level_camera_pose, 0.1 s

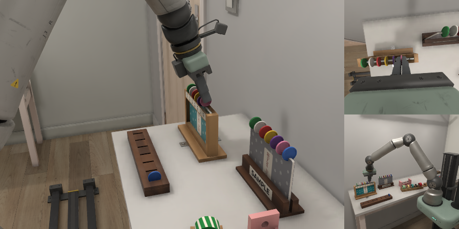R 69 321 810, 31 95 8, 24 0 -97, 3. Base. Camera 473, -2 41 91, 100 4 0
R517580453531595508524500403003 B500500500

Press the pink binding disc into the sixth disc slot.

R517582452531595508524500403000
